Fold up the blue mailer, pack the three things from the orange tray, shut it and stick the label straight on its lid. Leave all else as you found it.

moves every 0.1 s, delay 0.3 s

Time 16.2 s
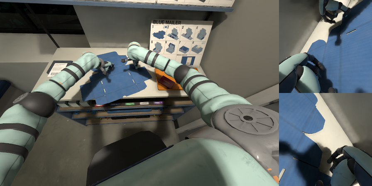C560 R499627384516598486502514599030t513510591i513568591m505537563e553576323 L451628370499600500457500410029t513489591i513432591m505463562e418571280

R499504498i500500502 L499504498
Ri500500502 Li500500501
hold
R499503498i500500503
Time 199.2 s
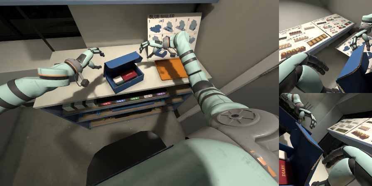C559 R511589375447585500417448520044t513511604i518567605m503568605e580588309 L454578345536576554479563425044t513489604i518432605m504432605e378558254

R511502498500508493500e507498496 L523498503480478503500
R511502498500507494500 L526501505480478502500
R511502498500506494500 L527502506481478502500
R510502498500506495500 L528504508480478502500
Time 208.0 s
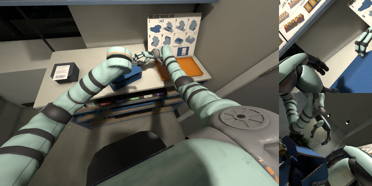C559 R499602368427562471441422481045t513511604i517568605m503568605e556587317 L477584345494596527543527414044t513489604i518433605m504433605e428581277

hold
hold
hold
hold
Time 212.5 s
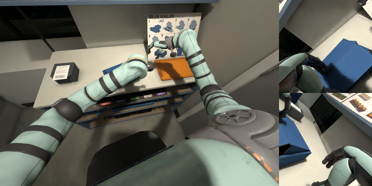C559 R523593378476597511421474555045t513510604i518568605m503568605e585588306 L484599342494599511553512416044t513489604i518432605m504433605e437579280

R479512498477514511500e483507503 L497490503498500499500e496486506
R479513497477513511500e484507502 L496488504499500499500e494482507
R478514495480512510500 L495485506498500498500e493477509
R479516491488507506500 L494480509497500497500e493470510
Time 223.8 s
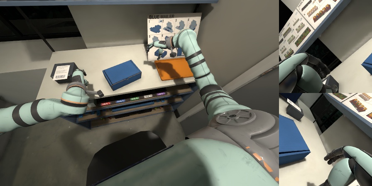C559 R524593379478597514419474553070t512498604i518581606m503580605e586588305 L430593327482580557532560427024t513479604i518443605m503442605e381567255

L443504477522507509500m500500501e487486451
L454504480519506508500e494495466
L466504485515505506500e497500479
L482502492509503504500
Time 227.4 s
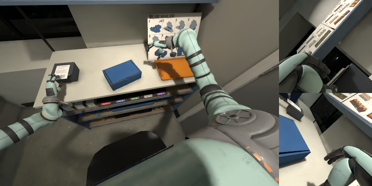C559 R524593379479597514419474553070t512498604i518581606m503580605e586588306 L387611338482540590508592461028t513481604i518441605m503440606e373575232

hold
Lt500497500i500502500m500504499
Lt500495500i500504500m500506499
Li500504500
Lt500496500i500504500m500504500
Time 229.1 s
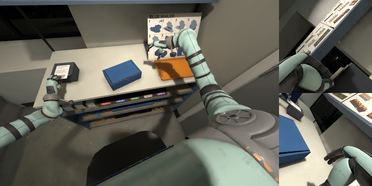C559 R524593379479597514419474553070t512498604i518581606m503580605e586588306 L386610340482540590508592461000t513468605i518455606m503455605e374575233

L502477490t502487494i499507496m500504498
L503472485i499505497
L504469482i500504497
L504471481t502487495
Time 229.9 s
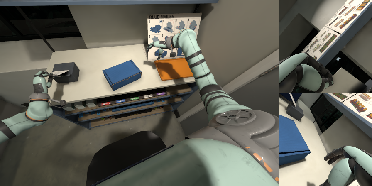C559 R524593379478597514419474553070t512498604i518581606m503580605e586588306 L388594332481540590508592461000t513465603i518457605m503456604e367564225

hold
L514494504500499500500
L529488508500498500500
L541483513500497500500e508511525
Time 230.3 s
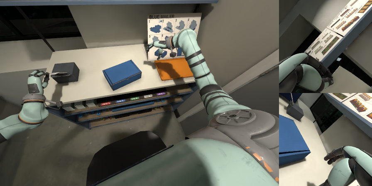C559 R524593379479597514419474553070t512498604i518581606m503580605e586588306 L389591329481540590508592461000t513465603i518456605m503456605e366561223

L550479516500497500500e512514534
L554478517499497500500e517518538
L555478517499497500500e523520541
L554480517500497500500e529520543
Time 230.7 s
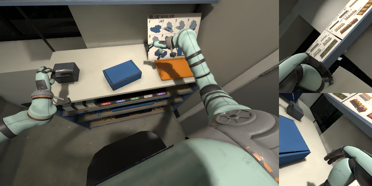C559 R524593379479597514419474553070t512498604i518581606m503580605e586588306 L399587333479540589510592461000t513465603i518457605m503456605e368564230

L551486515500497500500e533521542
L541495512500496500500e532520533
L529502508500497499500e526516522
L515502503
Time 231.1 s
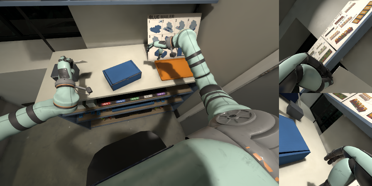C559 R524593379479597514419474553070t512498604i518581606m503580605e586588305 L423578341474541588512591461000t513465603i518457605m503456605e378573247

hold
hold
Lt501491497m501505498
hold
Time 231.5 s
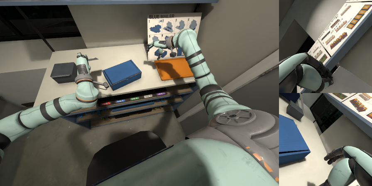C559 R524593379478597514419474553070t512498604i518581606m503580605e586588305 L436578345471542586514591461000t513465603i518457605m503456605e389580257

L500499499
L499499499
hold
L499499499
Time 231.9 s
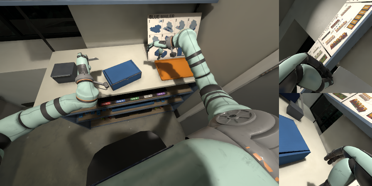C559 R524593379479597514419474553070t512498604i518581606m503580605e586588305 L436578345471542586514591461000t513465604i518457604m504456605e389580257

hold
hold
hold
R500501499e509493501 L501502499e511529489
R499508499e524483504 L502508499e536578470
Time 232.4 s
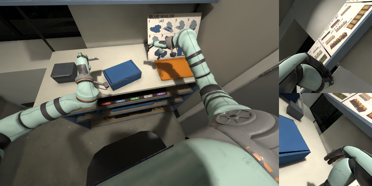C559 R524593379478597514419474553070t512498604i518581606m503580605e586588305 L436578345471542586514591461000t513465604i518457604m504456605e389580257

R500512499e529479506 L501512499e563600460
R501510499e525479506 L497510498e582588461
Re517477504 L496503497e585556469
R500497498 L496498497502499501500e556524483
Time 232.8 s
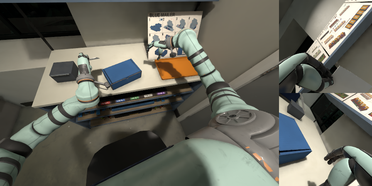C560 R524593378479597514419475553070t512498604i518581606m503580606e592582305 L438579344472543586514590460000t513465604i518457604m504456605e396593250

Li499507497m500505497e521505494
hold
hold
R490498501500491499500t500502500i500499500m500498500 L511498501494507502500e480493509
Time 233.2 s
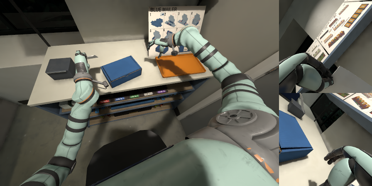C561 R525592376479597515419474553070t512498604i518581606m503580606e600570304 L437577342471542586514591460000t513465604i518457604m504457605e427615235

R481498503500481498500t500508500i500493500m500493500 L525497503486515504500e468485519
R473498506500474497500t500512500i500489500m500488500 L537494506484517505500e479482529
R468498507500470496500t500512500i500489500m500488500 L548490508485514505500e491478539
R466497506500468495500t500501500i500501500m500500499 L556495510492503504500e509478542
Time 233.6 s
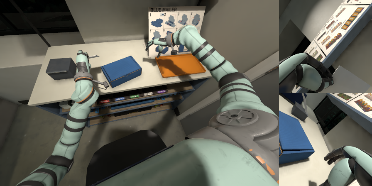C561 R522592377478597512414475545068t513499605i518580606m503579606e598571306 L441577343476547585509588454000t513465604i518457605m504457604e425615236

R466496506500469496500t500508499i500496499m500498499 L558503512500491501500e534485535
R469497505500471496500t500501500i500498500m500497500 L551512513508481498500e556494522
R473497504500475496500t500504500i500496500 L542518512512475497500e560493516
R478497503501480497500t500504500i500497500m500499500 L530520508513476497500e549488515
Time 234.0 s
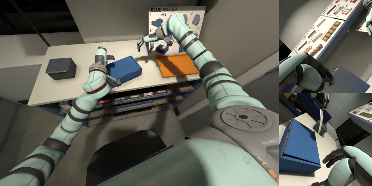C561 R509592380481598502402481502050t513509605i518572606m503570605e580569319 L463576347481558579498580440000t513465604i518456605m504457604e422606251

R483497501501485497500t501515498i500490499m500497499 L518518505512480497500e537486514
R490498499500492498500t500502500i500498500m500499500 L508510502507489498500
Rt500496500
hold
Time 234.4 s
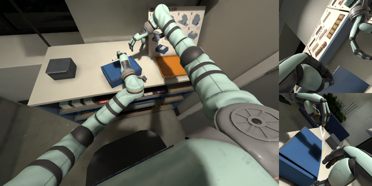C561 R498592382485599496407484467040t513514604i518567605m503567605e554560328 L478584352456546577520589458000t513465604i518456605m504457604e445603259

hold
R500498498
hold
hold
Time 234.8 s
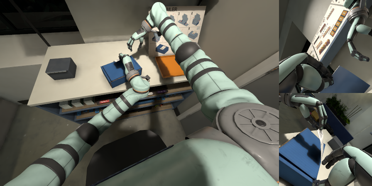C561 R496591382486599495409485462039t513514604i518565605m503566605e548556328 L479586352452544576523590463000t513465604i518456605m504457604e451600260

hold
L499498498501500500500
hold
hold
hold
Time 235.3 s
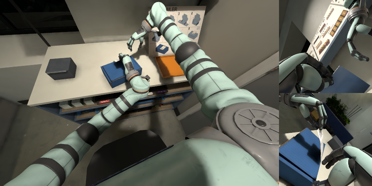C561 R496591383486599495408485463040t513513604i518565605m503566605e548556328 L479586352452544576523590463000t513465604i518456605m504457604e451600260

Le491492510
Le483484519
Le482481521
Le485480520
Le487478519
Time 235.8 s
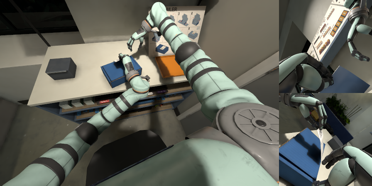C561 R496591383486599495408485463040t513513604i518565605m503566605e548556329 L479586352452543576523590463000t513465604i518456605m504457604e449599262

Le490479517
hold
hold
hold
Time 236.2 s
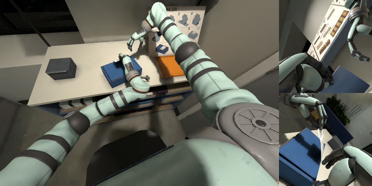C561 R496591383486599495408485463040t513513604i518565605m503566605e548556328 L479586352452543577523590464000t513465604i518456605m504457604e442591270

L501503498496499504500e502494504
L503508497494498508500e503491506
L502508498496498506500e503493505
L500508498e502497503
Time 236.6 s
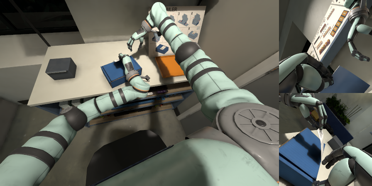C561 R496591383486599495408485463040t513513604i518565605m503566605e548556328 L479586352452543576523590463000t513465604i518456605m504457604e440588272

L500507497e501499501
L502506495500500500500e502499500
L503505494e503499500
L502505495e502500500
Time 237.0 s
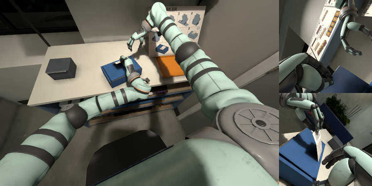C561 R496591382486599495408485463040t513513604i518565605m503566605e548556328 L480590352447544573517590459000t513465604i518456605m504457604e441586274

L502506495e502500500
L502506495e502499500
L501505496e502499500
R497498496501500499500 L501505496e502499501
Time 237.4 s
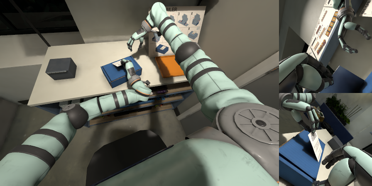C561 R496591383486599495408485463040t513513604i518565605m503566605e548556329 L481593350447543573517590459000t513465604i518456605m504457604e442586274

R485499488502500497500 L501504496e502498501
R471501480502500496500 L500503497e502498501
R461502475502500495500 L500503497
R456502472502500494500 L500503497
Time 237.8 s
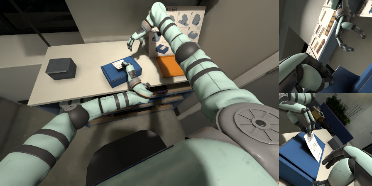C561 R496591382487599495408486463040t513513604i518565605m503566605e548556328 L482596349447543573517590459000t513465604i518456605m504457604e443586274

R457502473502500494500 L500503497
R462502477502500496500 L500503498
R477505486502500498500 L501504498
R493508494 L501505497
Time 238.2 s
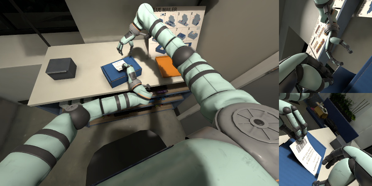C561 R480593373495600498408495462040t513513604i518565605m503566605e545560327 L482599348447543573517590459000t513465604i518456605m504457604e443586274

R500509498 L501505498
R501508499 L501504498
R500505498 L500502497
hold
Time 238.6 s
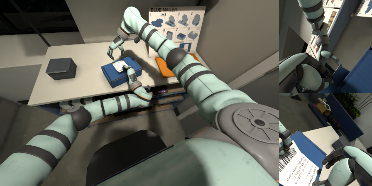C561 R470596367500600501407500462040t513513604i518565605m503566605e540562327 L483601348447543572517590459000t513465604i518456605m504457604e445587273

hold
hold
hold
R501507497
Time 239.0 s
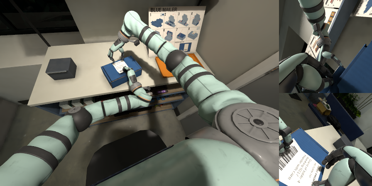C561 R470599367499600501407500462040t513513604i518565605m503566605e540564326 L483603347447543573517590459000t513465604i518457605m504457604e445588272

R501516496
R501516497
R500511498
R500505498
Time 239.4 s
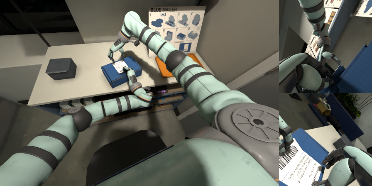C561 R470600367499600500407500462040t513513604i518565605m503566605e540565326 L483603347447544573517589459000t513465604i518457605m504457604e445588272

hold
hold
L500498499t500490496i499506498m500505497
Rt500501501i500502500
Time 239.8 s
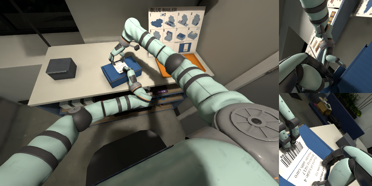C561 R470605367499600501407499462040t512512604i518565605m503566605e540567325 L483603348447543573517590459000t513465604i518457605m504457604e445588273

Lt500493497i500505498m500504497
Lt500498499i500502499m500501499
Lt500501500i500499500m500499500
Lt500501500i500498500m500498501
Lt500502500i500498500m500498500
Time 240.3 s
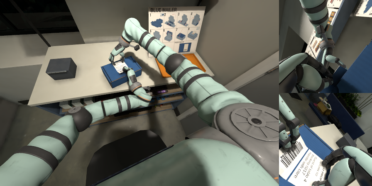C561 R470605367499600501407500462040t512513605i518565605m504566605e540567326 L483603348447544572517589459000t513466604i517457605m503457604e445588273

Rt501501500m500501500 Lt500502500i500497500m501497500
Lt500505500i500495500m500494500
Lt500505500i500495500m500494501
Lt500505500i500495500m500495501
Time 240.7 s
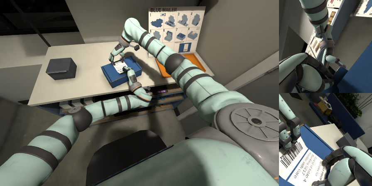C561 R470605367500600501407500462041t513513605i518566605m504565605e540567326 L483603348447543573517589459001t513468604i518455605m503455604e445588273

Lt499504500i500497501m500497501
Rt501501500i500500501
Rm500500501
hold
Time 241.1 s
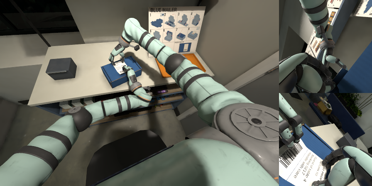C561 R470605367500600501407500462041t513513605i518566605m504566605e540567325 L483603348447543573517589459013t513474604i518449605m503449605e445588273

Ri501500500
Lt499499500
hold
L501498497
